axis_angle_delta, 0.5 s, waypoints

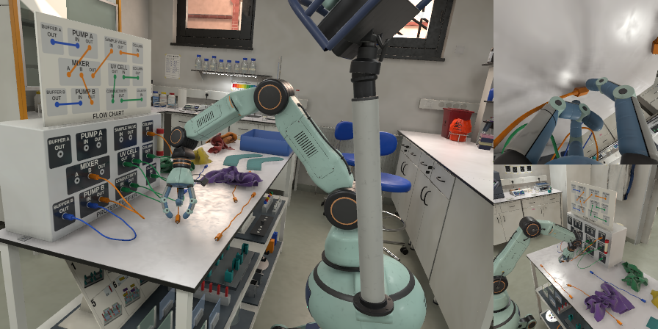R 471 62 19, -17 41 -90, -33 83 45, 38, tips 0 28 101, 23 13 146, -23 14 146. Base. Camera 10 928 455, 27 -93 -25, -95 -29 8

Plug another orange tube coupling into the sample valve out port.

position: 0.0 0.0 -0.4; rotation: -0.11 0.99 -0.05 0.4; gripper: 3.9; thumb: 0.0 0.0 0.2; index: 0.0 0.0 0.0; middle: 0.0 0.0 0.0
base: 0.0 0.0 0.0
